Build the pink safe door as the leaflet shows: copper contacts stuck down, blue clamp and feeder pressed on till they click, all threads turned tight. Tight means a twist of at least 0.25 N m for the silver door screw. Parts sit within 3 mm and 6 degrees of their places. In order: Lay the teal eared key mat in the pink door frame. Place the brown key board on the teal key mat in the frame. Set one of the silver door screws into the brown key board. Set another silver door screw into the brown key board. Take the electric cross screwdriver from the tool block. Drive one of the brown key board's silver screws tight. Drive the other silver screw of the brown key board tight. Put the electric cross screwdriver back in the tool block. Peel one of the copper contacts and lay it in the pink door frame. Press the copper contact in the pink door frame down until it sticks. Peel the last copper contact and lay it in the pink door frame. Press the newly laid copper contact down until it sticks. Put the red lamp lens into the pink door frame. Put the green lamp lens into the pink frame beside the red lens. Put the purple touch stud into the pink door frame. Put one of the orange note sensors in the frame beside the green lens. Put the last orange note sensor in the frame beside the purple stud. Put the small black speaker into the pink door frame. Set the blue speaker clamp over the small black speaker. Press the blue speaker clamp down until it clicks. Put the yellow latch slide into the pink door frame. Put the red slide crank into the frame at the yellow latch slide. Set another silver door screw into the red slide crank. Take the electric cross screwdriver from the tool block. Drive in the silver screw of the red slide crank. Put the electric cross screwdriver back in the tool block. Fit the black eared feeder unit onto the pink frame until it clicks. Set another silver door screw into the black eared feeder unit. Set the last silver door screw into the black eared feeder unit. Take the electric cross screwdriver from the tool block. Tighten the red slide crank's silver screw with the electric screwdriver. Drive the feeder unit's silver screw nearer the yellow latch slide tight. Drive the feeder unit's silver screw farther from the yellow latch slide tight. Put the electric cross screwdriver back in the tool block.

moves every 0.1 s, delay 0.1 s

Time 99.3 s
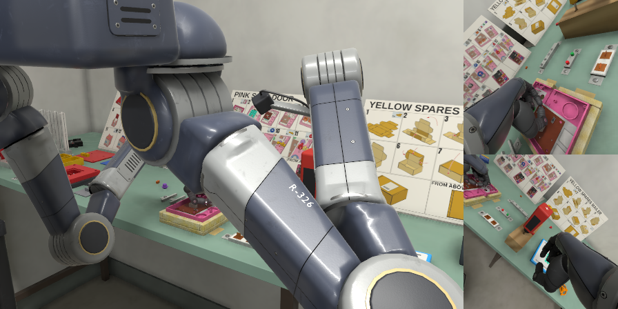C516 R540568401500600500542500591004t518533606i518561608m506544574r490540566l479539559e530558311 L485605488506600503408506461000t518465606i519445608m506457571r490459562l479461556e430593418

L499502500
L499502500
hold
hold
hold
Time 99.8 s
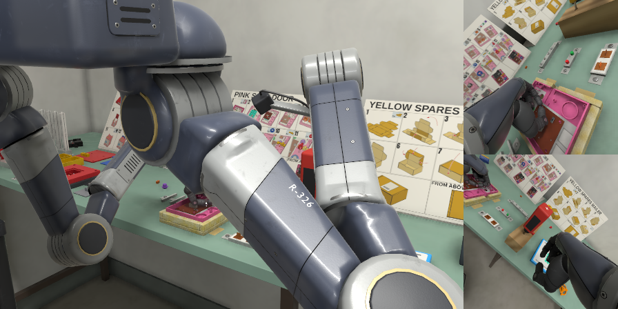C516 R540568401500600500542500591004t518533606i518561608m506544574r490540566l479539559e530558311 L485605488506600503408507461000t518465606i519445608m506457571r490459562l479461556e430593418

hold
hold
L498500500
L498498500
L499497500
L499496500
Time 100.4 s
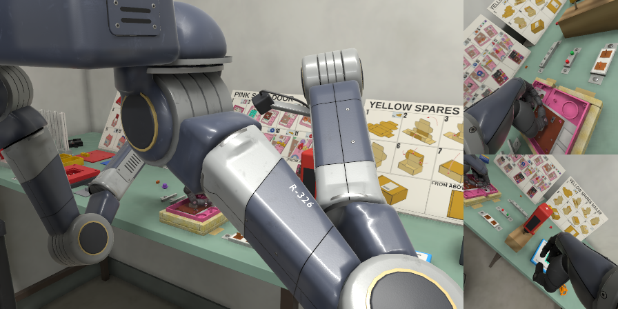C516 R540568401500600500542500591004t518533606i518561608m506544574r490540566l479539559e530558311 L485605488506600502408506461000t518465607i519445608m506457571r490459562l479461556e430593419

L499496500
L499497499
hold
L499499500
hold
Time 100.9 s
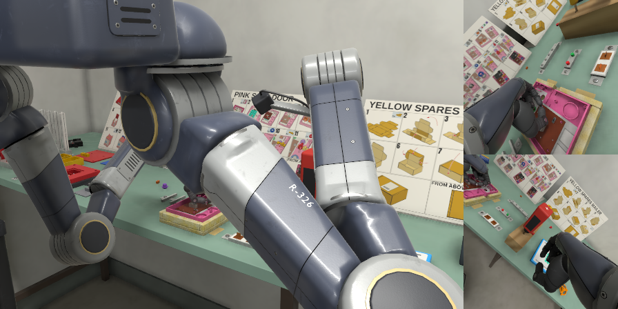C516 R540568401500600500542500591004t518533606i518561608m506544574r490540566l479539559e530558311 L485604488506600503408506461000t518465607i519445608m506457571r490459562l479461556e431593419

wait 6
L499498500
L499497500
L499496499
L498497499
hold
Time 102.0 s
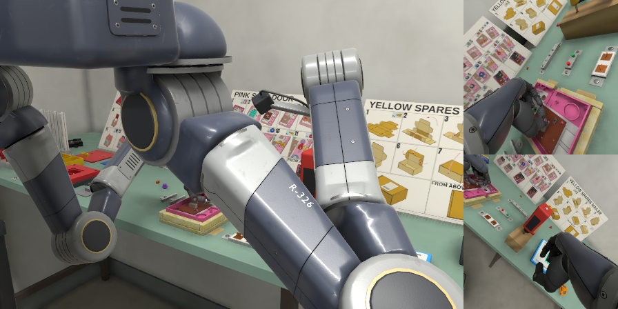C516 R540568401500600500542500591004t518533606i518561608m506544574r490540566l479539559e530558311 L485603488506600503408506461000t518465607i519445608m506457571r490459562l479461556e431592419

L499499500
hold
hold
hold
L499499500500496500500
L498499500500492499500
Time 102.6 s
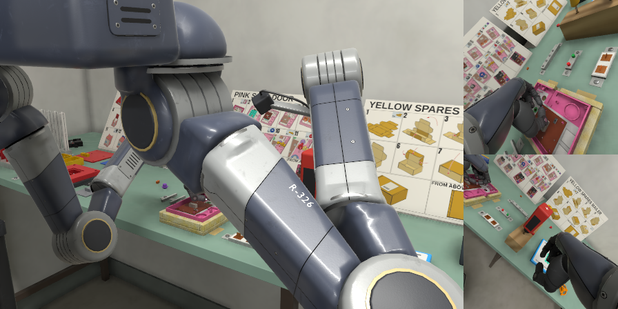C516 R540568401500600500542500591004t518533606i518561608m506544574r490540566l479539559e530558311 L485602488506600503410506458000t518465607i519445608m506457571r490459562l479461556e431592419

L498500499500489499500
L499500499500487500500
L499499500501486500500e498500490
L499499500501485500500
L499499499500485500500
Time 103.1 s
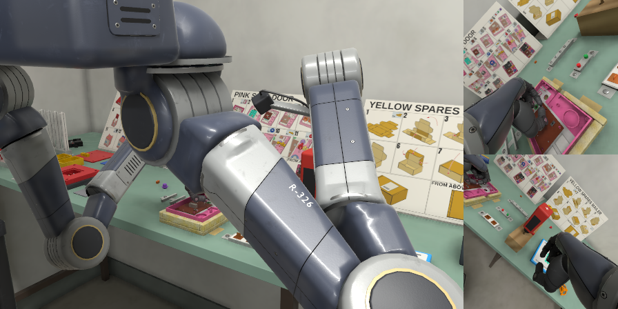C516 R540568401500600500542500591004t518533606i518561608m506544574r490540566l479539559e530558311 L485602488505600504422507438000t518465607i519445608m506457571r490459562l479461556e429593414

L498499499500485500500
L498499500500486500500
L499500500500486500500
L500500499500486500500
L499499499500485500500
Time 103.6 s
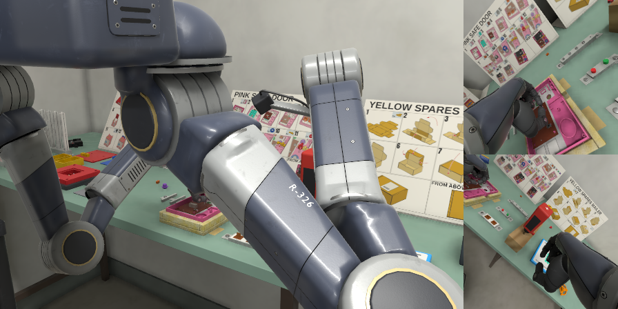C516 R540568401500600500542500591004t518533606i518561608m506544574r490540566l479539559e530558311 L484602488504600505442507419000t518465607i519445608m506457571r490459562l479461556e428593411

L499499499500485500500
L499500499500486500500
L499500500500490501500
L499499500500494501500
hold
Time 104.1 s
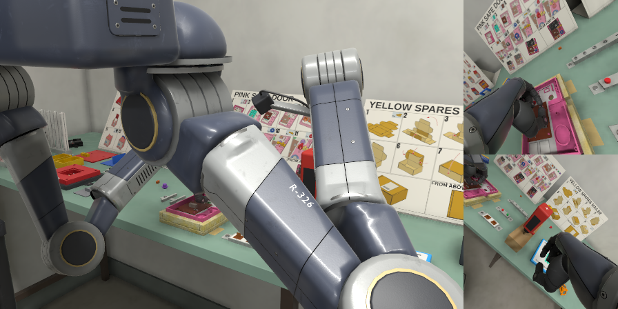C516 R540568401500600500542500591004t518533606i518561608m506544574r490540566l479539559e530558311 L484602488502600506460506408000t518465607i519445608m506457571r490459562l479461556e430592408

hold
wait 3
L498502500500500499500
L498505500
L498505500
L499504500501500499500
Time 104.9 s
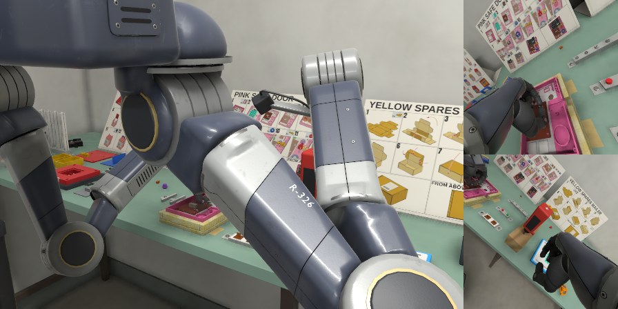C516 R540568401500600500542500591004t518533606i518561608m506544574r490540566l479539559e530558311 L484603488503600506461507408000t518465607i519445608m506457571r490459562l479461556e429593409

L499503500
hold
hold
hold
L499500500
L499502500499500500500
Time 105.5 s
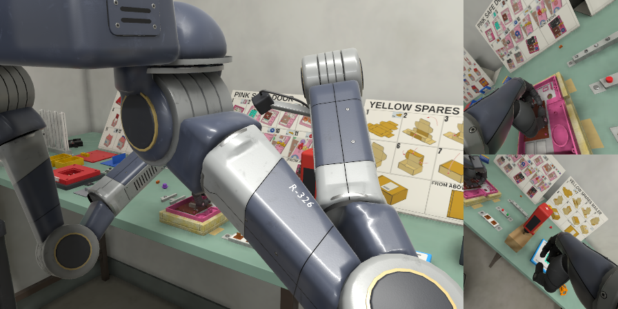C516 R540568401500600500542500591004t518533606i518561608m506544574r490540566l479539559e530558311 L484605488503600507461508408000t518465607i519445608m506457571r490459562l479461556e427593409

L499503500
L499502500
hold
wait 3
L499498500
L499497500
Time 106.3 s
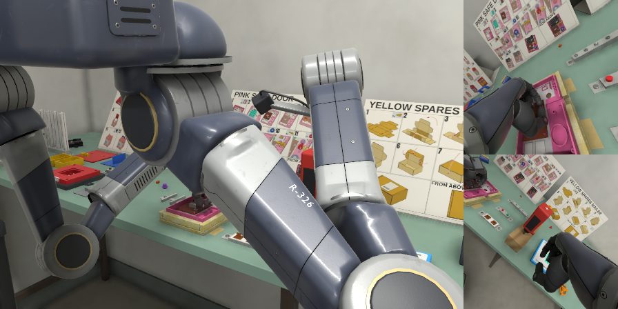C516 R540568401500600500542500591004t518533606i518561608m506544574r490540566l479539559e530558311 L484606488503600506461507408000t518465607i519445608m506457571r490459562l479461556e427593409

L498496500
L498496500
L499496500
L499497500
L499498500
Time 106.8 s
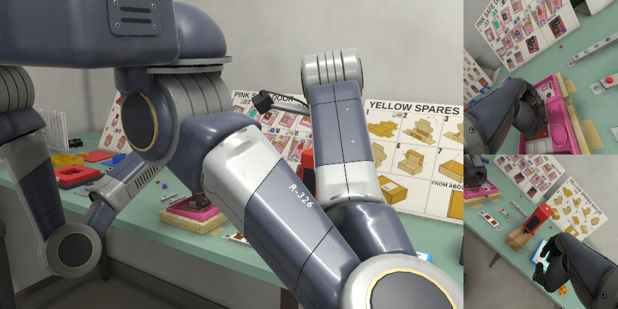C516 R540568401500600500542500591004t518533606i518561608m506544574r490540566l479539559e530558311 L484604488503600506461507408000t518465607i519445608m506457571r490459562l479461556e428593409

hold
hold
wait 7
L499500499
L498501499
L498501498
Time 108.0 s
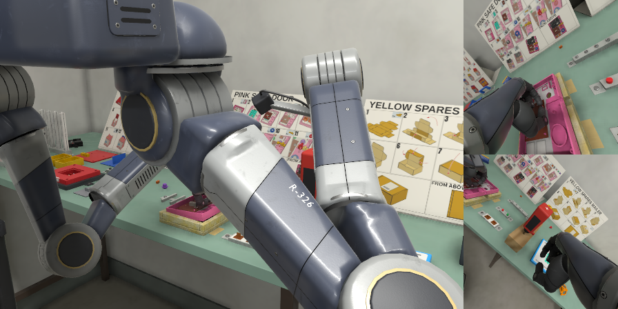C516 R540568401500600500542500591004t518533606i518561608m506544574r490540566l479539559e530558311 L484604488503600506461507408000t518465607i519445608m506457571r490459562l479461556e428593409

L498501499500500501500
L498502499
L499503499
L499504499e499500497
hold
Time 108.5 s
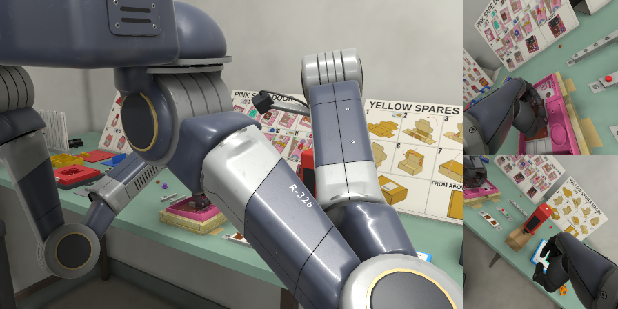C516 R540568401500600500542500591004t518533606i518561608m506544574r490540566l479539559e530558311 L484605487503600507461507408000t518464606i519445607m506457571r490459562l479461556e428593408

hold
L499504499
hold
L498503499
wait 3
L499502499
L499500499
L499499499
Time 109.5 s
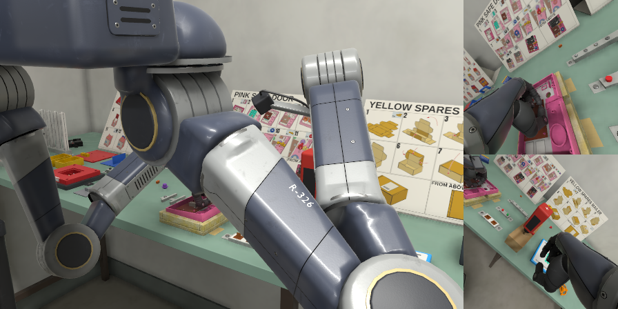C516 R540568401500600500542500591004t518533606i518561608m506544574r490540566l479539559e530558311 L484605487503600506461507408000t518464606i519445608m506457571r490459562l479461556e428593408

L499499500
L500499500
hold
L500501500
L500502500
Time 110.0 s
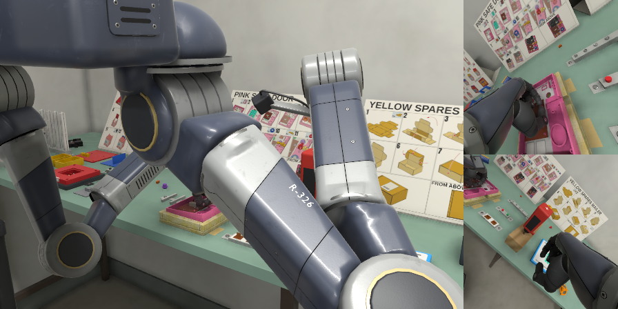C516 R540568401500600500542500591004t518533606i518561608m506544574r490540566l479539559e530558311 L485605487502600506461507408000t518465606i519445608m506457571r490459562l479461556e428592408

L499503500
hold
L499504500
hold
hold
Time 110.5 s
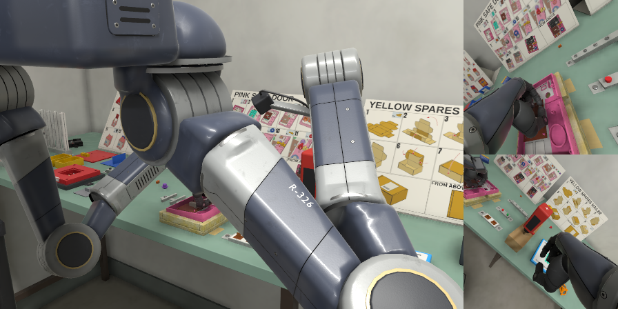C516 R540568401500600500542500591004t518533606i518561608m506544574r490540566l479539559e530558311 L485605487503600506461507408000t518464606i519446608m506457571r490459562l479461556e428593408

L498501500
hold
Li500502500
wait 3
L498500500
L498498500
L498497500
L498496500t499498499
L499496500
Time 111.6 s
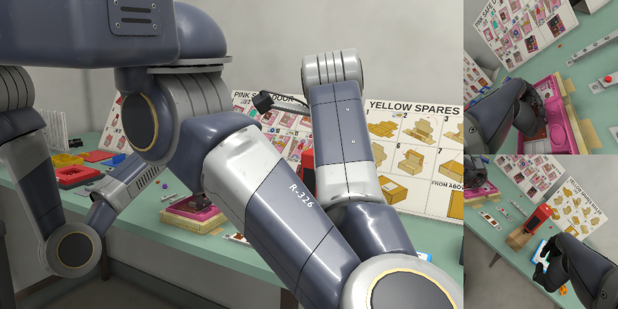C516 R540568401500600500542500591004t518533606i518561608m506544574r490540566l479539559e530558311 L485605488502600506461506408000t518464606i519446609m506457570r490459562l479461556e429592408

L499497500
L499498500i500502499
hold
hold
hold
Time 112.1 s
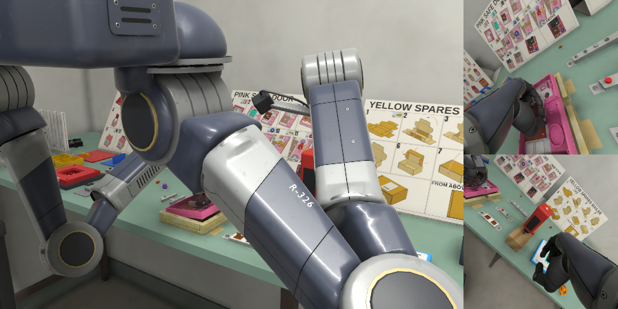C516 R540568401500600500542500591004t518533606i518561608m506544574r490540566l479539559e530558311 L485604488502600506461507408000t517464606i519446609m506457570r490459562l479461556e429592408

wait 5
L498498500
L498496500
L499496500
L499497499
L499498499t501499500i501503499
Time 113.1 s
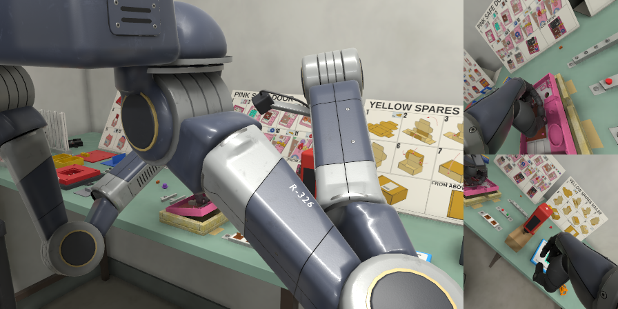C516 R540568401500600500542500591004t518533606i518561608m506544574r490540566l479539559e530558311 L485603488502600506461507408000t517463606i519447608m506457570r490459562l479461556e430592408

hold
hold
L498499500t500498500
hold
hold
L499500500i500502498
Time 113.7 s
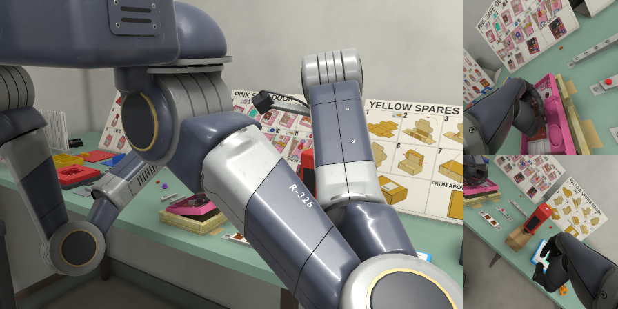C516 R540568401500600500542500591004t518533606i518561608m506544574r490540566l479539559e530558311 L485602488502600506461507408000t518463606i520448609m506457570r490459562l479461556e430592408

L499501500
L499502500
L499502499
L499502499
L498502500
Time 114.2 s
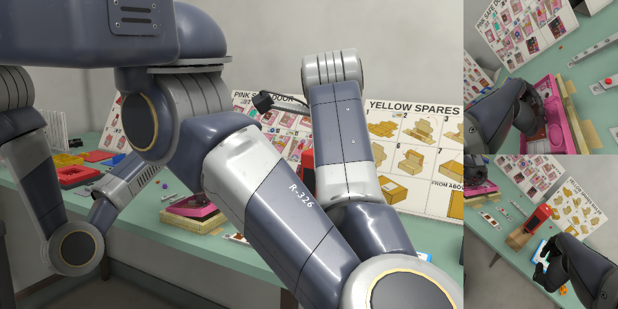C516 R540568401500600500542500591004t518533606i518561608m506544574r490540566l479539559e530558311 L485603487502600506461507408000t518462606i519448608m506457570r490459562l479461556e429592408

L498502500
L498502500
L498502500
L498502500
L498502500
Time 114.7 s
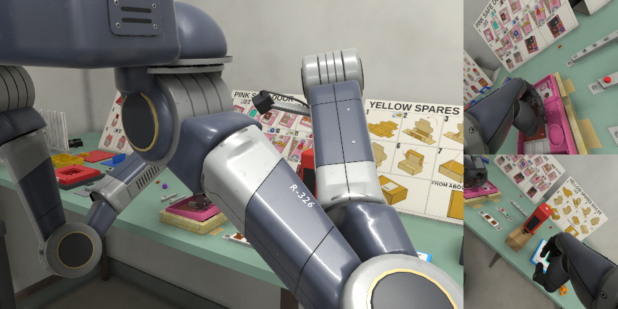C516 R540568401500600500542500591004t518533606i518561608m506544574r490540566l479539559e530558311 L485605487502600506461507408000t518462606i519448608m506457570r490459562l479461556e428593408

hold
L498501500
hold
hold
hold
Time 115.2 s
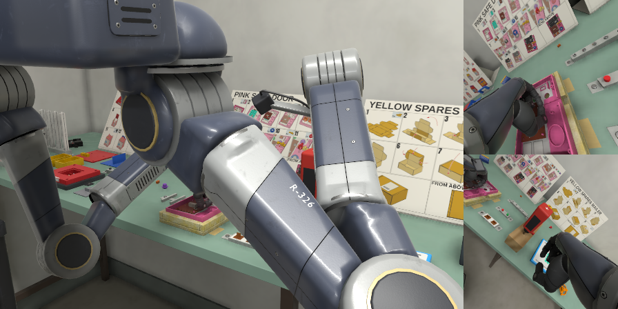C516 R540568401500600500542500591004t518533606i518561608m506544574r490540566l479539559e530558311 L485606487502600506461507408000t518462606i519448608m506457570r490459562l479461556e428593408

hold
L498500500
L498501500
hold
hold
hold
